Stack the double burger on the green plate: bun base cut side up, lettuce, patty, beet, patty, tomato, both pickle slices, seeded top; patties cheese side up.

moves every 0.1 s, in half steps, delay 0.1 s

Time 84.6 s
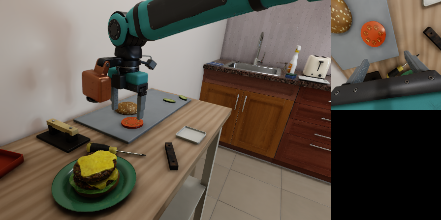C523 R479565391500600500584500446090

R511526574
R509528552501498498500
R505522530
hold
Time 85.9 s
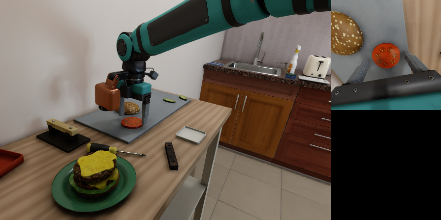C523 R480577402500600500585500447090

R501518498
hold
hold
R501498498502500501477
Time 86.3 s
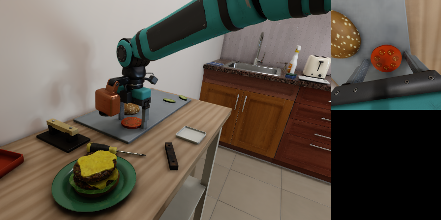C523 R480580402500600500585500447090

hold
R501498498500500500500
hold
hold
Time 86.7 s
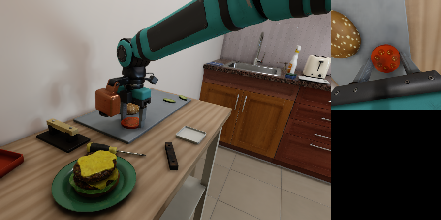C523 R480580402500600500585500447067

R501492498
R501486498
R501472498
R502458496
R502448496
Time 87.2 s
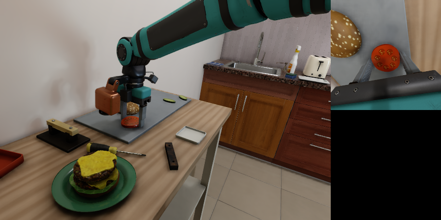C523 R480578402500600500585500447067

R502446496
R501460498
R501474498
hold
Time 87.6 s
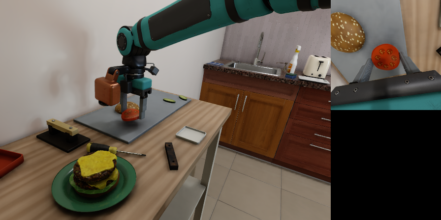C523 R480570402500600500585500447067

hold
hold
hold
hold
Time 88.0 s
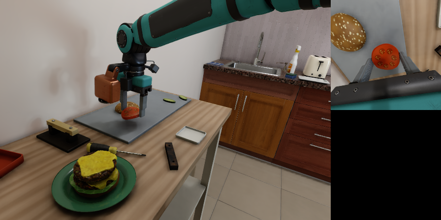C523 R480570402500600500585500447067

hold
R500498496
hold
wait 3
R500486491
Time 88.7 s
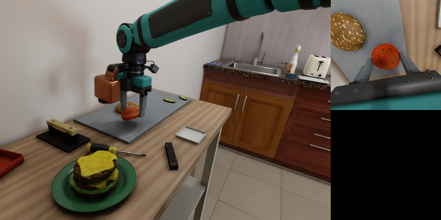C523 R480570402500600500585500447067

R498476478
R496466457
R493466433
R490466409
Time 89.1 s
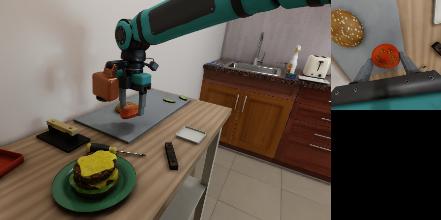C523 R479566396500600500585500447067

R486468389
R485470374
R484474367
R486478364
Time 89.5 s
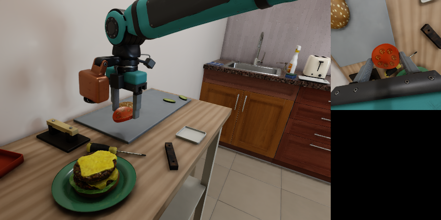C523 R477562378500600500585500447067

R484478363
R485482365
R484482367
R486488377
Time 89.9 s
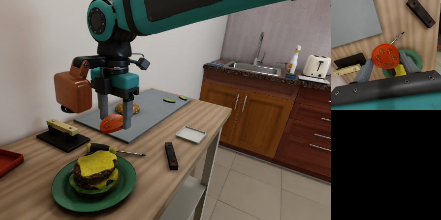C523 R474559357500600501585500447067

R487492387
R489500401
R492506417
R493516435
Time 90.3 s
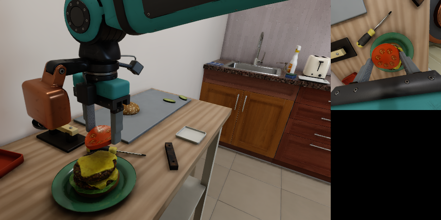C523 R472559340500600501585500447067

R495522454
R499518472
hold
hold
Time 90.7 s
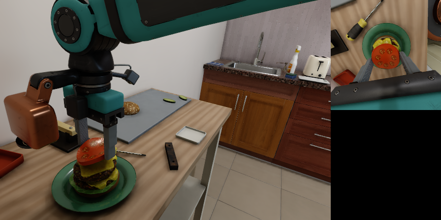C523 R471562334500600500585500447067

hold
R501498498
hold
R501500498
R501510498
R503520499
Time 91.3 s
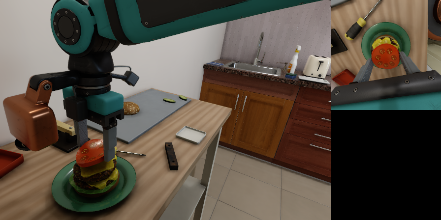C523 R471563334500600500585500447067

R502524501
R502524501500500500520
hold
hold
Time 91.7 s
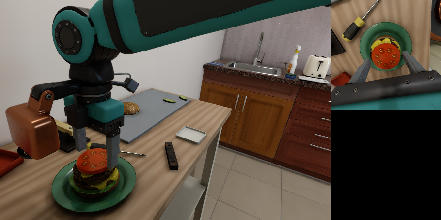C523 R471567334500600500585500447087

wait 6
R502498501
hold
hold
R503482504
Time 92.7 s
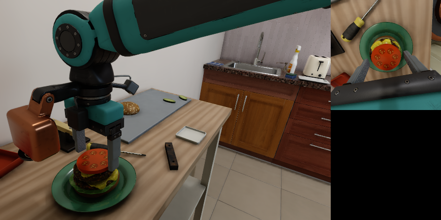C523 R471567334500600500585500447087

R506466510
R513456532
R520458556500500500497
R530468588
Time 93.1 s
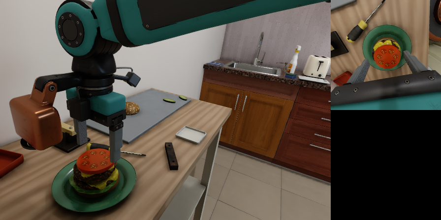C523 R473561340500600500585500447084

R538478613500500500497
R544490630
R547498638
R548502641
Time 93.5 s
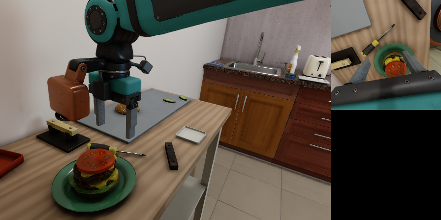C523 R479559357500600499585500447083

R548506641502500501495
R549508642
R549508643
R549508643503500499500
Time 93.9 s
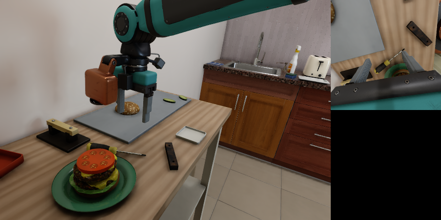C523 R486560380499600499585500448078

R547508642
R548508641
R548508641
R548508641
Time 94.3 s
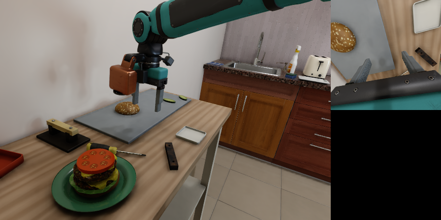C523 R493562403499600499585500447078

R547508642
R547508642
R548506641
R548506641
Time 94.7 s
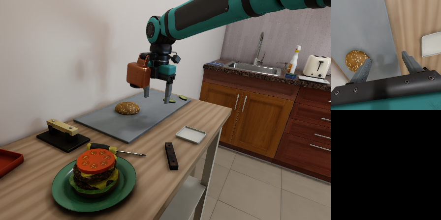C523 R501564426499600499585500447078

R546508640
R546510635
R543512629
R540512616
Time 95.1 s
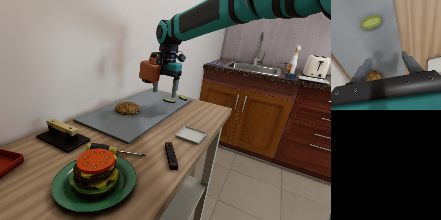C523 R508565448499600499585500447078

R535514600
R527518578
R520520556
R512516533
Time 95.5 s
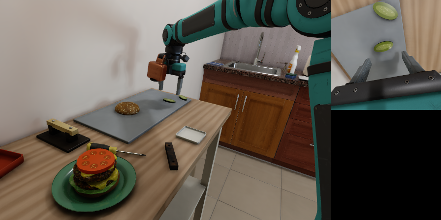C523 R512568462500600500585500447078

hold
hold
hold
hold
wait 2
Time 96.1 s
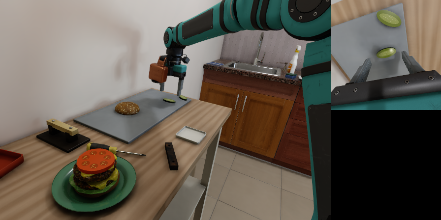C523 R513570464500600500585500447078

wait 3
R498510495500492500500
R498526495500484500500
R498540495500484500500
R500546496
R500540496
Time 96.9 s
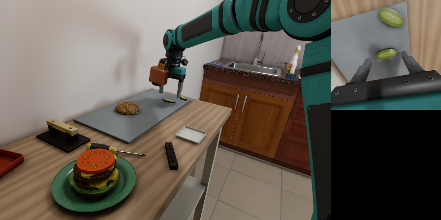C523 R513574464500600500588500453078

R501530498
hold
R501506498
hold
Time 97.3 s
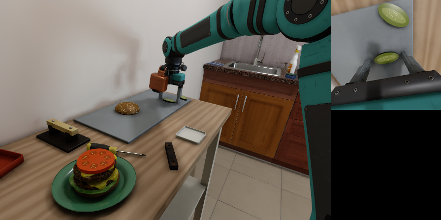C523 R513580464500600500589500454078

R501498498500500500474
hold
hold
hold
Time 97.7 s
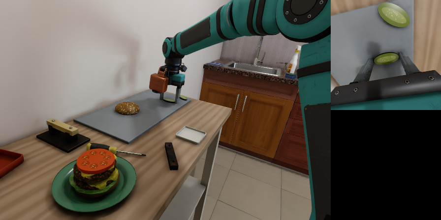C523 R513580464500600500589500454053

hold
R501492498
R501484498
R502470496
R502458496
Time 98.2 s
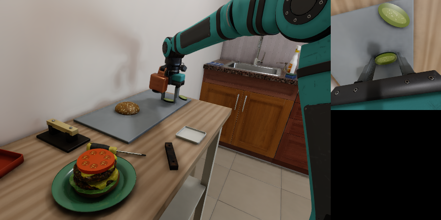C523 R513579464500600500589500454053

R502450496
R501446498
R501458498
hold
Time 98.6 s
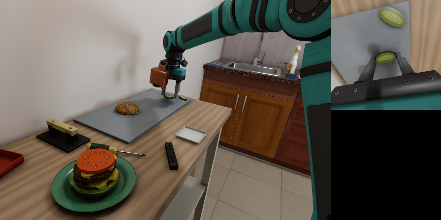C523 R513571464500600500589500454052

hold
hold
hold
hold
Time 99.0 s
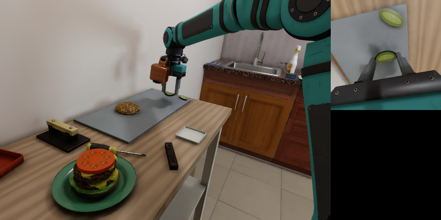C523 R513570464500600500589500454052

hold
R496488486500502500500
R491478470500506500500
R482472445500510500500
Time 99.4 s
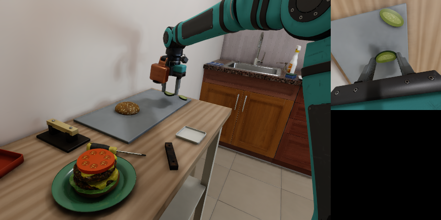C523 R512569463500600500589500454052

R476474422500514500500
R467476396500518500500
R461478377500518500500
R454482365500518500500
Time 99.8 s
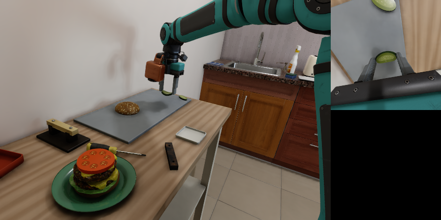C523 R508566451500600500585500447052

R453486358500518500500
R452486355500518500500
R454486356499520502500
R454486356499520502500
